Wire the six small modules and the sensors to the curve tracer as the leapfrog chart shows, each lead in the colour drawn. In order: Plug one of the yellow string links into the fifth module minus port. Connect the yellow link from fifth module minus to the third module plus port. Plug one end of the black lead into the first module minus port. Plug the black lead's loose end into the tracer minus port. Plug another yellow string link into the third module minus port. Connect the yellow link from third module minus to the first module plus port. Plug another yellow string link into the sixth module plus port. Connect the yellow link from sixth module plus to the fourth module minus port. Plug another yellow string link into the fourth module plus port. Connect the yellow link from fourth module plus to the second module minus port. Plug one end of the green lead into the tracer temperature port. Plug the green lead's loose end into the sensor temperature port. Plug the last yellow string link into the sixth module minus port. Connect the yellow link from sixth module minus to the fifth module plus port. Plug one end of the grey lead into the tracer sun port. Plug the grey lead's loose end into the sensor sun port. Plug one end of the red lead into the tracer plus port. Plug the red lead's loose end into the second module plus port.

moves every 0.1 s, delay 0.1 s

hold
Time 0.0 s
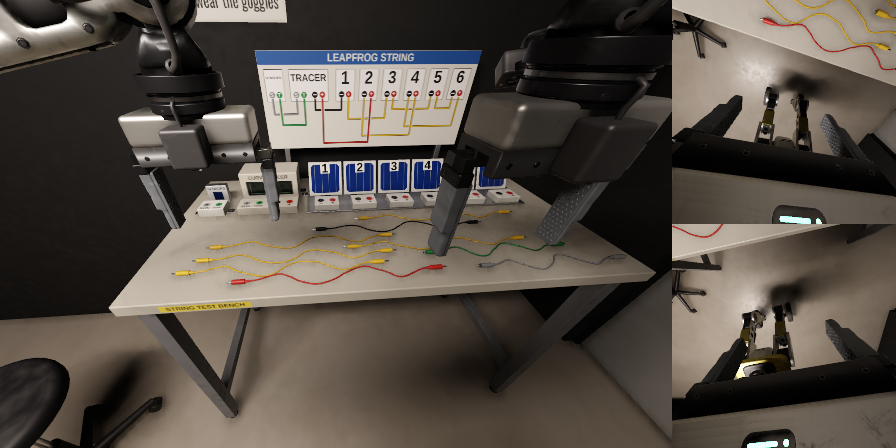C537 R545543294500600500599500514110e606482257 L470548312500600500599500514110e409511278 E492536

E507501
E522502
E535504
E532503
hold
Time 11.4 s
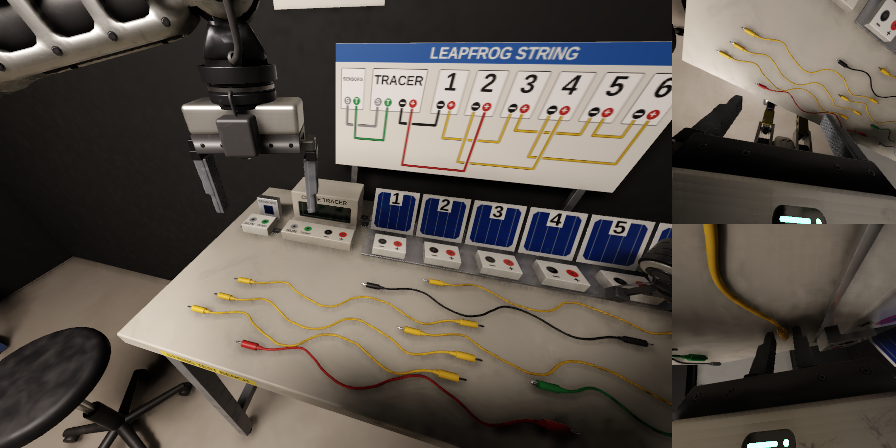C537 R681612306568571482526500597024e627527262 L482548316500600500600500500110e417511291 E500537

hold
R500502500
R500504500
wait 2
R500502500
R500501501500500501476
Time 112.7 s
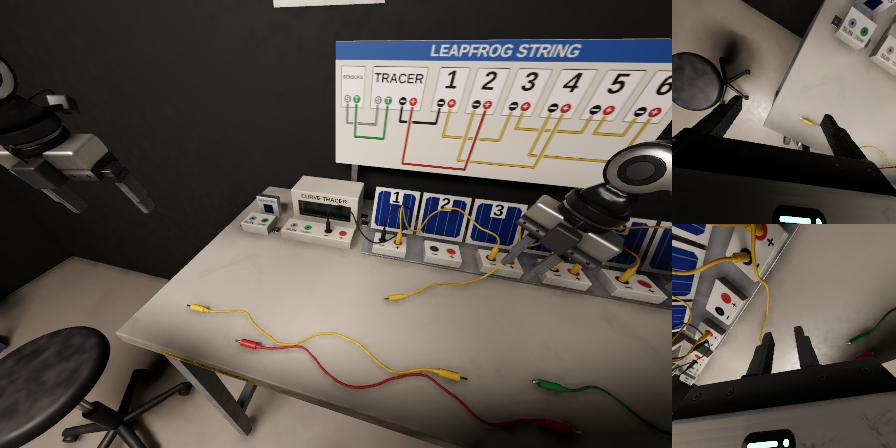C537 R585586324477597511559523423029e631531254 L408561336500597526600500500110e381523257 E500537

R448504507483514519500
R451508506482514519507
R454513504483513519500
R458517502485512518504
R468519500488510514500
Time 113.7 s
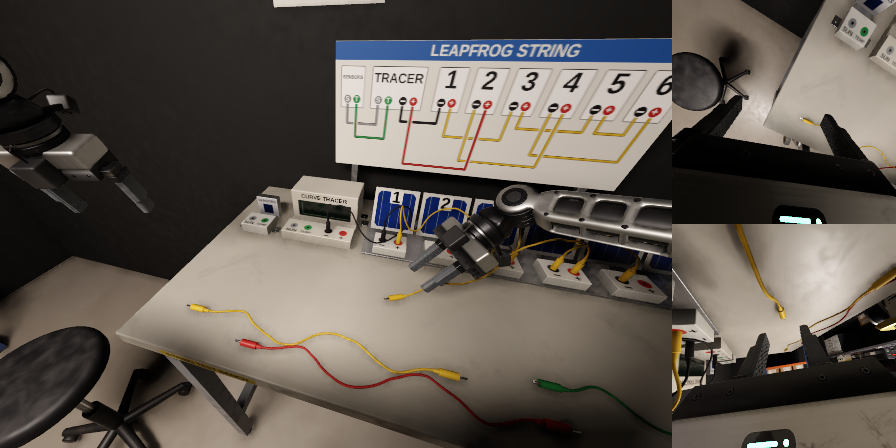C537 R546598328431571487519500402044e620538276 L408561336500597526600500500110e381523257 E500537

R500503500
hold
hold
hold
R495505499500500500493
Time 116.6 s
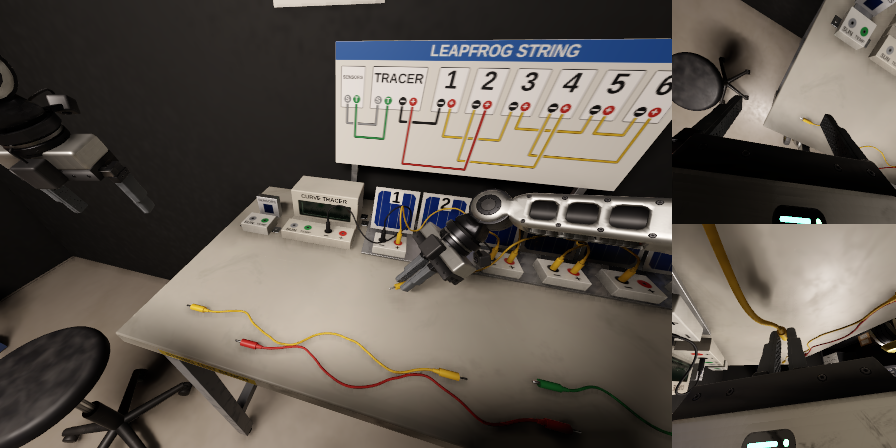C537 R540601328441581491527509404010e616535280 L408561336500597526600500500110e381523257 E500537

R515485510517486481500
R515485511517486480500
R515485511518486481500
R515485512518486481500
R516486513517486481500
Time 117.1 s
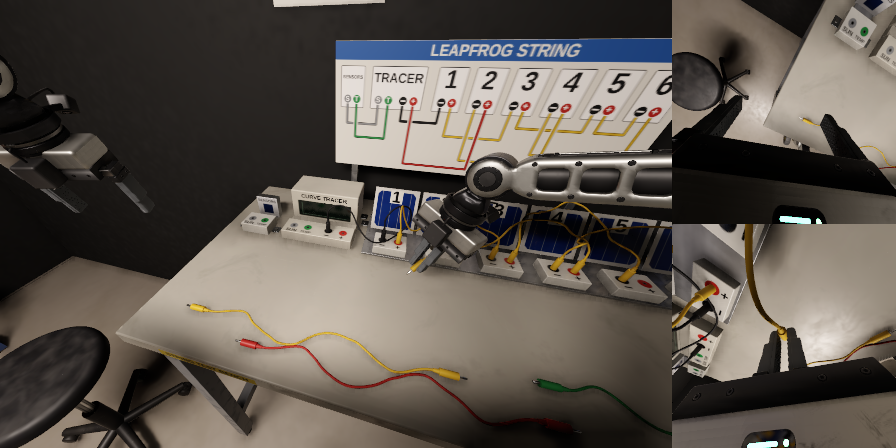C537 R548593334473596509556523421010e613522281 L408561336500597526600500500110e381523257 E500537

R516488514517487481500
R517490515517487481500
R517492517518486481500
R517493518518486481500e500497499
R517493518517486481500e500501500
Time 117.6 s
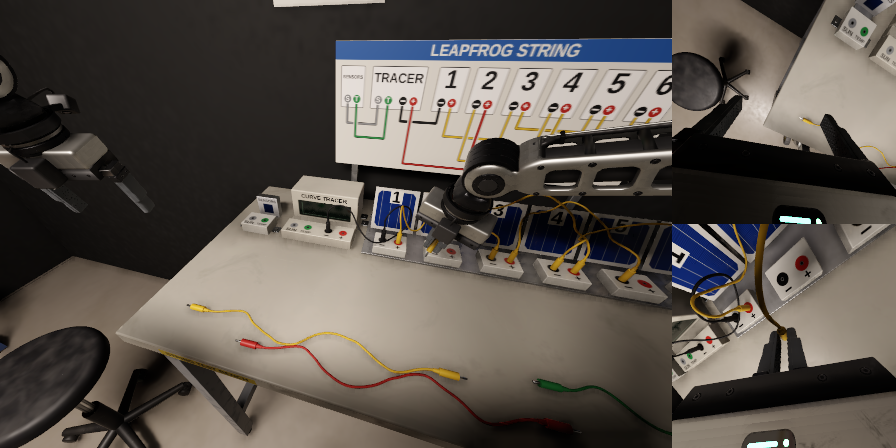C537 R556587341501593537582520446010e611515280 L408561336500597526600500500110e381523257 E500537

R517493519517487481500e502504500
R516494520516488483500e504510500
R514498522513490486500e504512501
R512502524509493490500
R509508522505496495500e499512505
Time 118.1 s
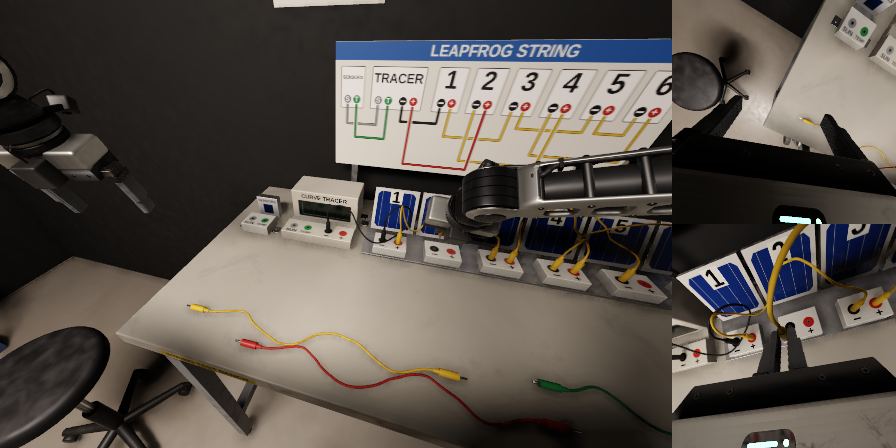C537 R566584353517573566596502472010e612519281 L408561336500597526600500500110e381523257 E500537

R506512517502498498500e499516506
R503515508
R500517501
R499517498
R499515497
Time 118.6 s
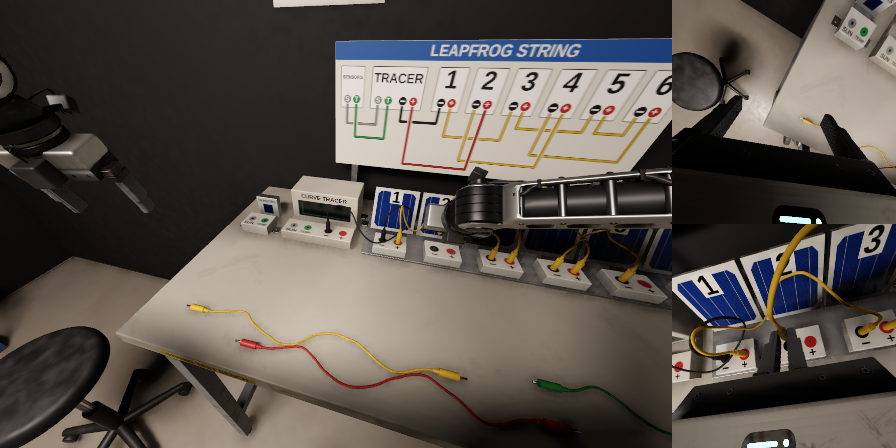C537 R568591359518571568597500475010e612524283 L408561336500597526600500500110e381523257 E500537

R499511497
R500506498
hold
R500501500
hold
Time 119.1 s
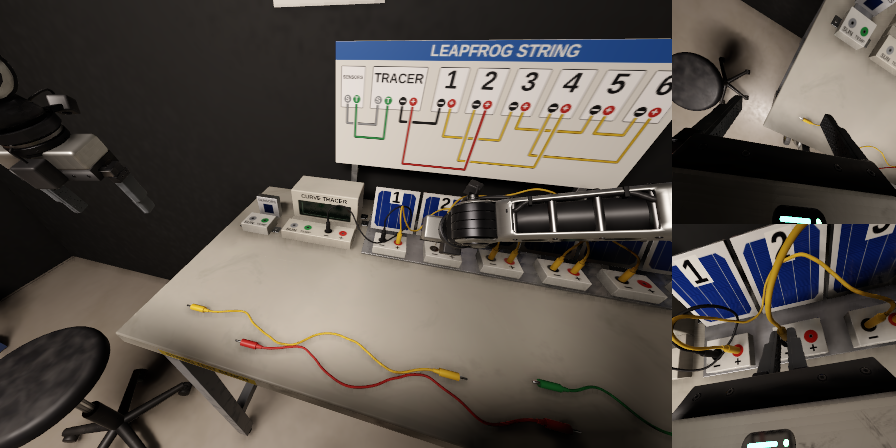C537 R567595358518571568597500475010e612527283 L408561336500597526600500500110e381523257 E500537

hold
R500501500501500500500
R500502500
R500504499
R500506500501500500500
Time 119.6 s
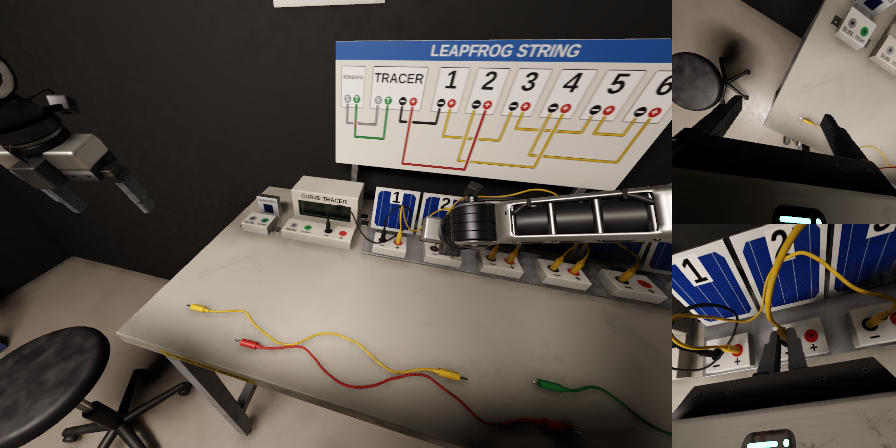C537 R567596358518570569597500475010e612527284 L408561336500597526600500500110e381523257 E500537

R500507500
R500508499500500500500
R500511499497500500500
R501515499494500501500
R501518498492500502500
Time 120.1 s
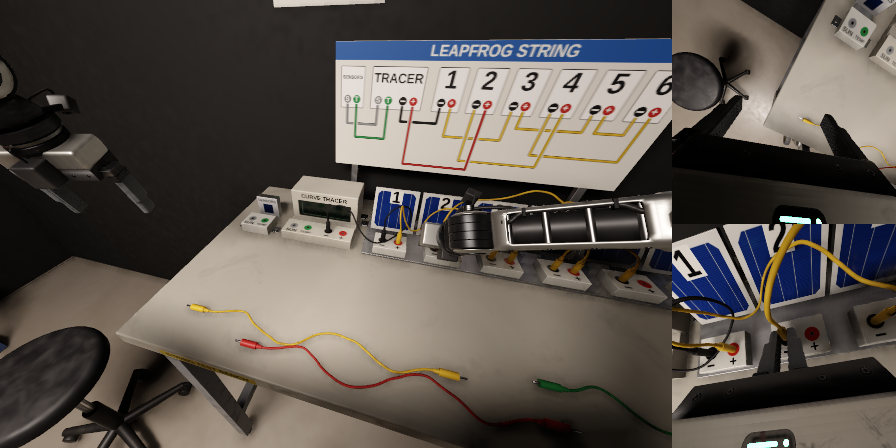C537 R567599358518570569597500475010e612529284 L408561336500597526600500500110e381523257 E500537

R501519497493500502500e497502503
R501519496496501501500
R501515497500501499500
R501514496501500499500
R501511497500500500500
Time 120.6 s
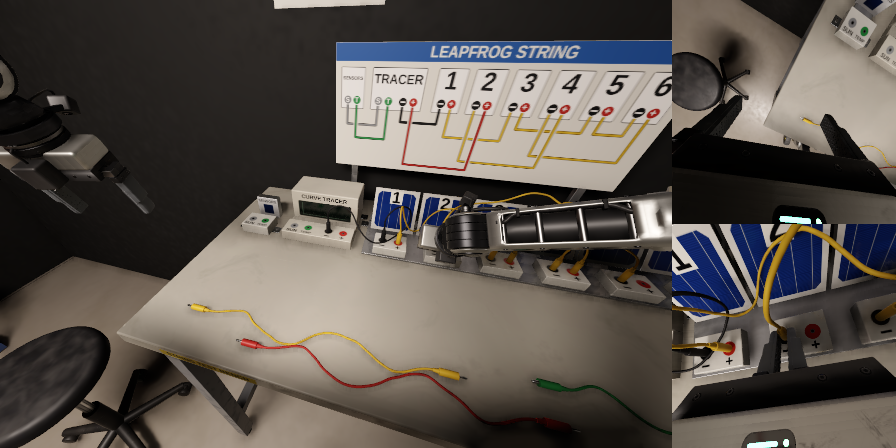C537 R567602359518571568597500474010e611530286 L408561336500597526600500500110e382523257 E500537

R501505498499500500500
R500499500499500500500
R500498500
R500497500500500500500
hold
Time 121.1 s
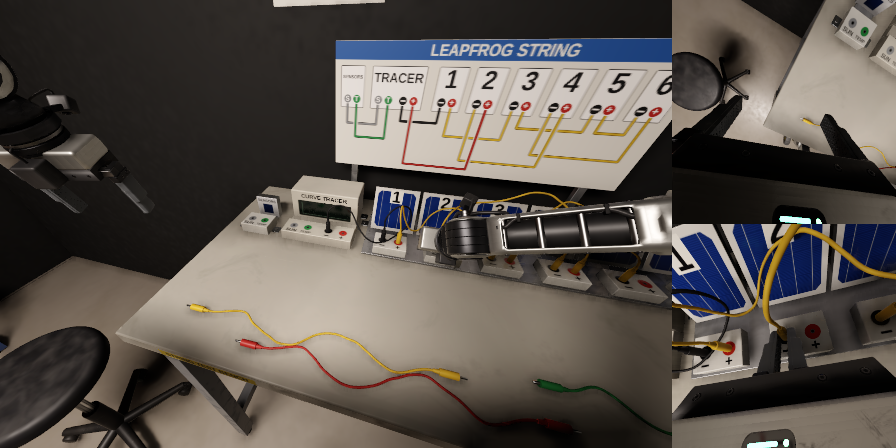C537 R567602358518570569597500474010e611531285 L408561336500597526600500500110e381523256 E500537

hold
R500500500500500500500
hold
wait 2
R500499500501500500510
R500498500501500500516
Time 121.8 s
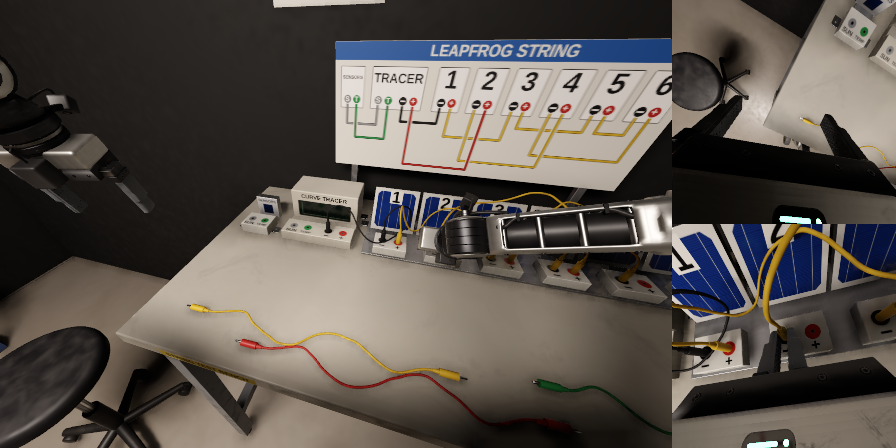C537 R567602358518570569597500474010e611531285 L408561336500597526600500500110e381523257 E500537

R500499499
R500499497
R499495492
R497488487
R498483480498502502500
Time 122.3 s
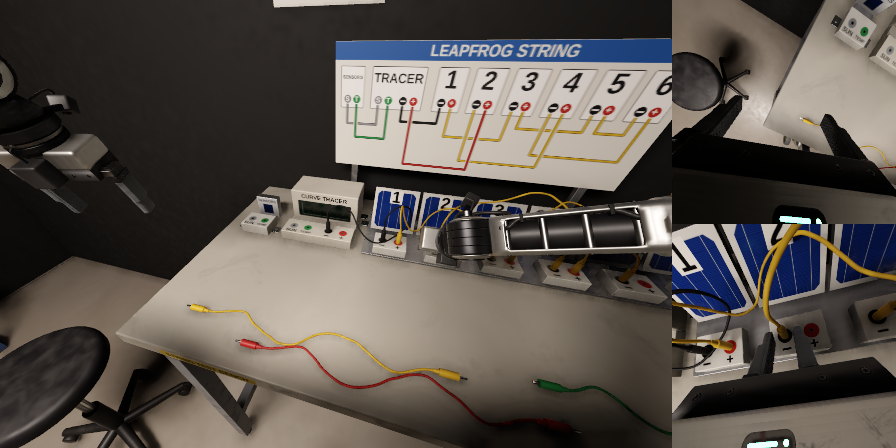C537 R567600356518569570597500474026e612530284 L408561336500597526600500500110e381523256 E500537

R501482473496505506500
R506484469493509511500e517492479
R511488468491512515500e519492474
R515492468489515518500
R517494467487516520500
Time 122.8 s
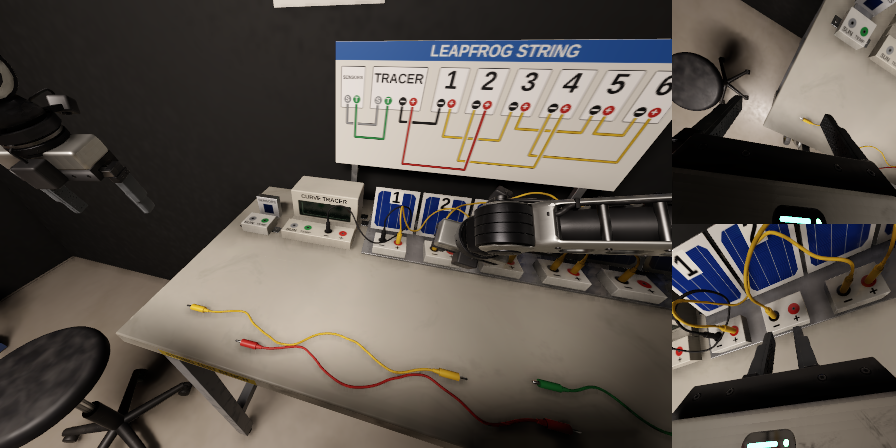C537 R569592342515578561592512463026e620526274 L408561336500597526600500500110e381523257 E500537

R518493466487517521500
R518493466487517521500
R517493467487517521500
R516494467487516521503
R516496467488516521500
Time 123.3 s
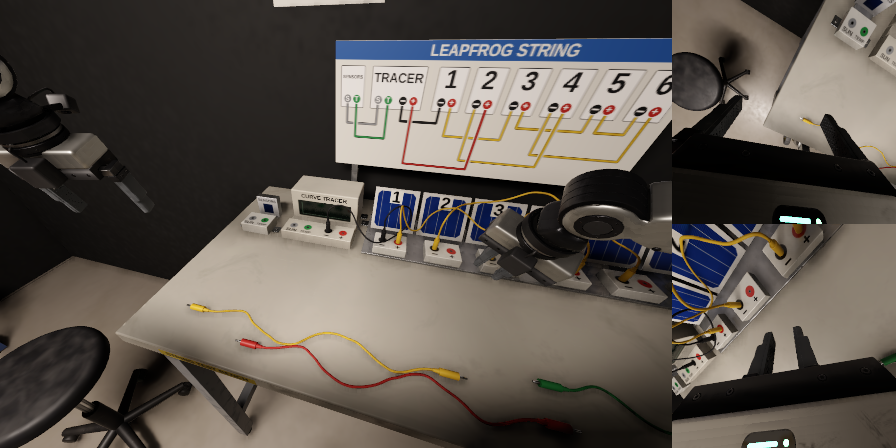C537 R578588324497592539567530433026e631530253 L408561336500597526600500500110e381523257 E500537

R516499467488517520503
R516503468487517520500
R516506469487516521503
R516508468487516521500
R515508468487517520504e496519460
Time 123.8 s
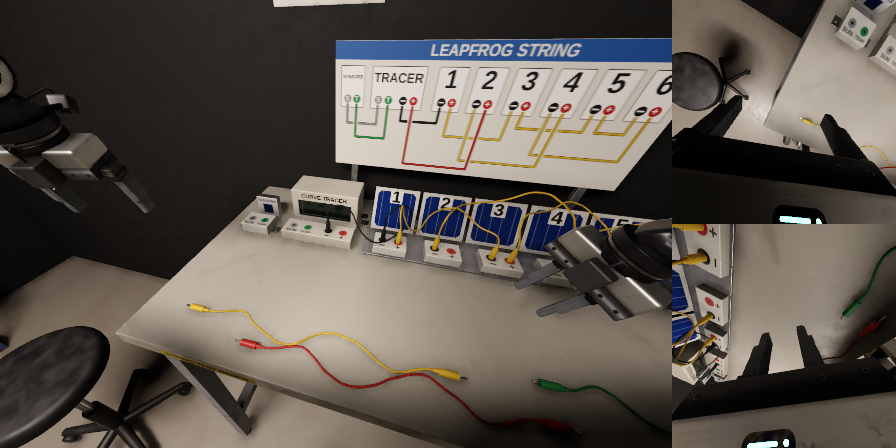C537 R587588307470593523530532410036e635540230 L408561336500597526600500500110e381523257 E500537

R515508469487517520500e493521463
R515508470488516520503e491518464
R516508471488515520500e490514466
R515508473489515519500
R512510478491512515500
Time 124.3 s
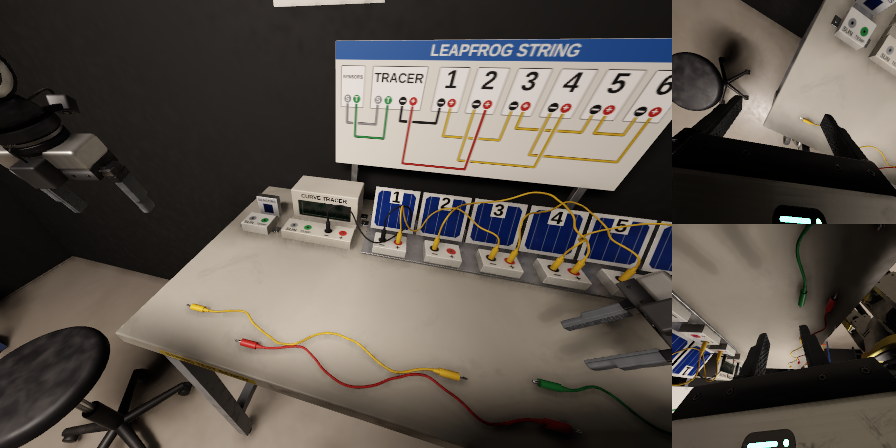C537 R595592290442580516492514401043e631549210 L408561336500597526600500500110e381523257 E500537

R509512484493508510500
R505514491496505506500
R502513496
R501510499
R500506500
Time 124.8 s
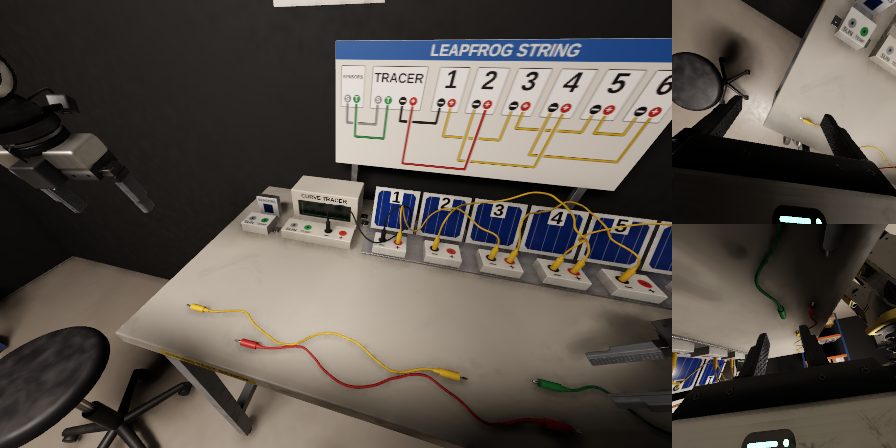C537 R599598283431570517476501403043e628552202 L408561336500597526600500500110e381523257 E500537

R500503501499500500500
hold
hold
hold
R494505501500500500495
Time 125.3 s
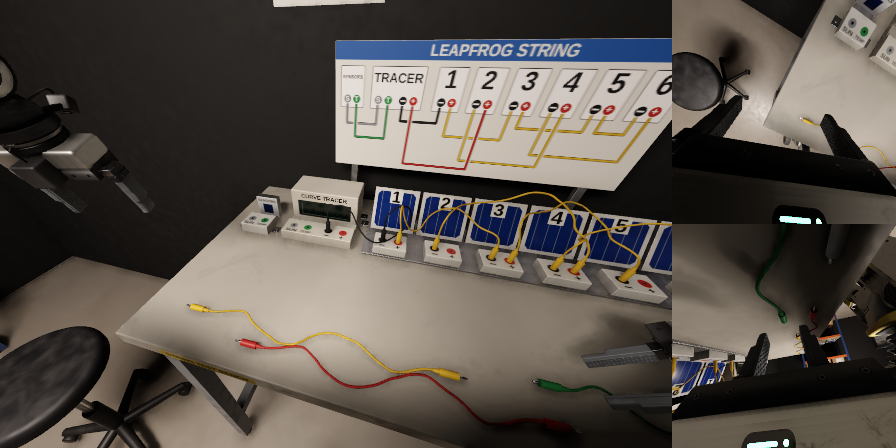C537 R599600283431571517477500403043e629551203 L408561336500597526600500500110e381523257 E500537

R488510503500499500483
R483516504e502502506
R481519505
R485517504501499500500
R491513502
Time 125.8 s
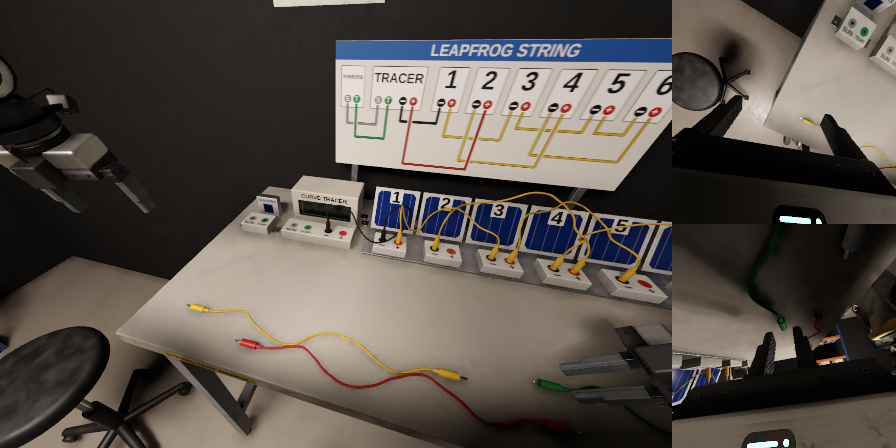C537 R593606285431571516478500403026e630552205 L408561336500597526600500500110e381523257 E500537

R495509501e503494506
R497506501e503492504
Re502494503
R500501500
hold
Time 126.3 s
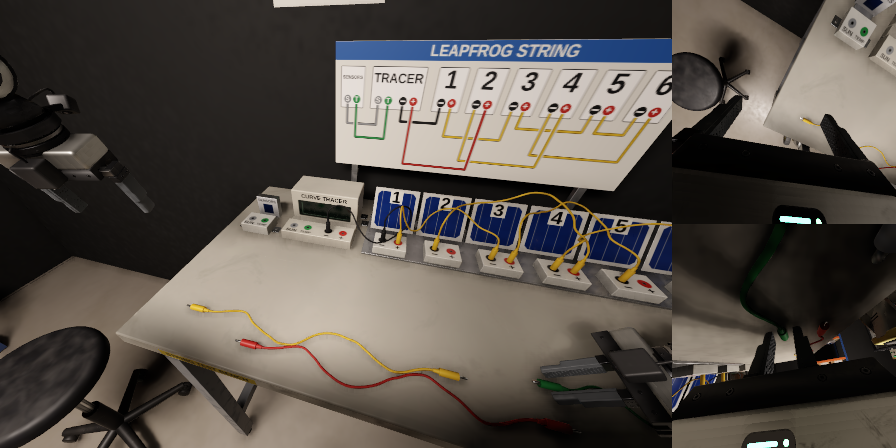C537 R590611285431570516478500402026e631549208 L408561336500597526600500500110e381523257 E500537

R500501500500500500474
hold
hold
hold
hold
hold
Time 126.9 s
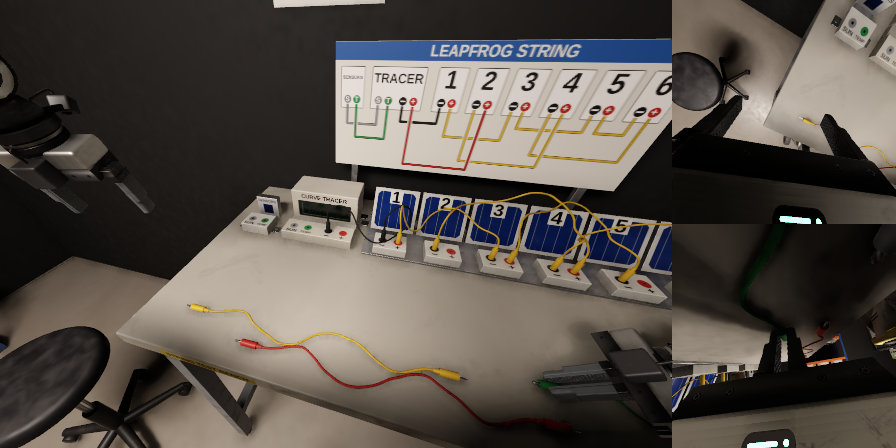C537 R590611285431570515479500402010e631549209 L408561336500597526600500500110e381523257 E500537

R500497500
R499492501500500499500
R492483502500499499500
R484476504501498498500
R471471507503497497500
R460469511505495496500e504498515
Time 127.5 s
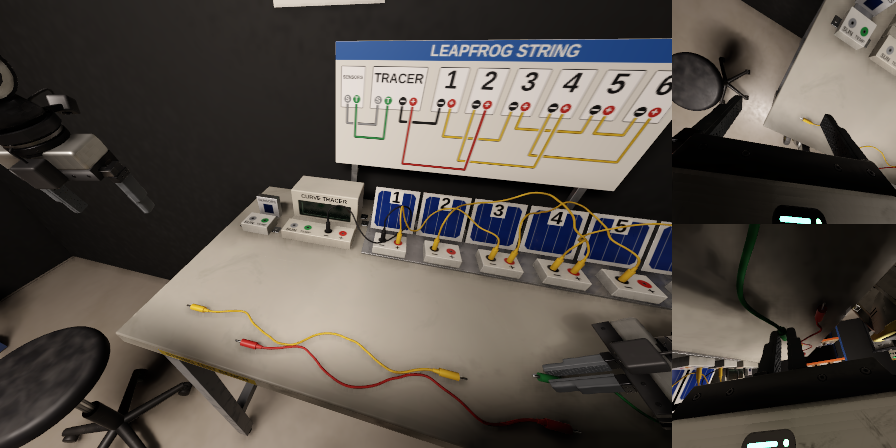C537 R586604286432572515480502402010e631548208 L408561336500597526600500500110e381523257 E500537

R451470514506493495500e508494527
R446472516506492494500e510486543
R443478520507491493500
R444484524509490492500
R444492528510489490500
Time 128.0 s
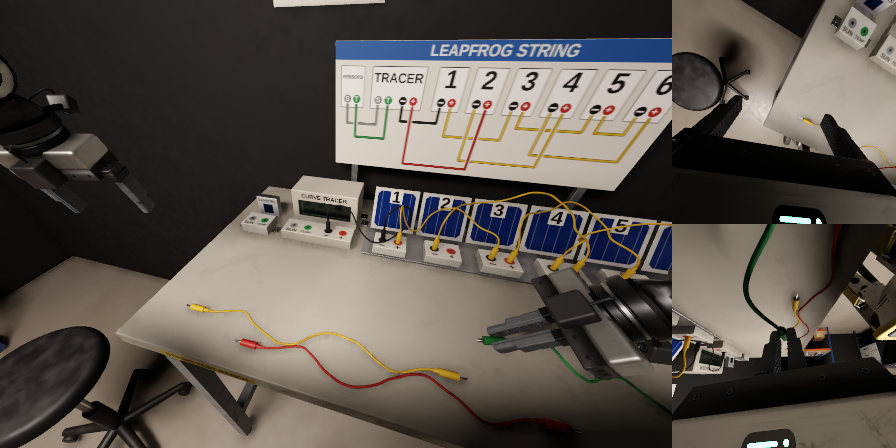C537 R557589295439578514496515401010e635538235 L408561336500597526600500500110e381523257 E500537

R444498532512487489500
R444500535513485487500e463463589
R444501535514483486500e450464582
R445501535516482485500e440469571
R446501535516482485500e434476559
